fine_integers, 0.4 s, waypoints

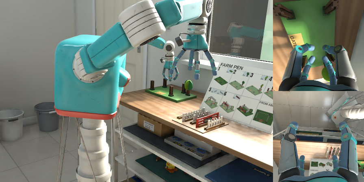R 399 -273 337, 0 0 -100, 0 100 0, 126, tips 0 -73 123, 72 0 123, 0 72 123, -72 0 123. L 404 610 111, 11 10 -99, 18 98 12, 33, tips 0 24 123, 24 0 123, 0 -23 123, -23 0 123. Base. Camera 239 -1216 524, -3 96 -27, 100 4 2
39855,-27253,33732,17,-31396,5,12610,0,-7255,12322,7238,0,12327,0,7238,12328,-7238,0,12328,40367,60987,11144,2893,30243,1748,3345,0,2350,12336,2361,0,12323,0,-2335,12305,-2331,0,12279,0,0,0

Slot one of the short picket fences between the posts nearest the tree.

39844,-27247,33739,16,-31404,2,12610,0,-7253,12323,7235,0,12329,0,7235,12329,-7235,0,12329,42340,54253,11016,10944,28575,2243,3306,0,2357,12334,2335,0,12319,0,-2347,12301,-2343,0,12275,-2,0,1
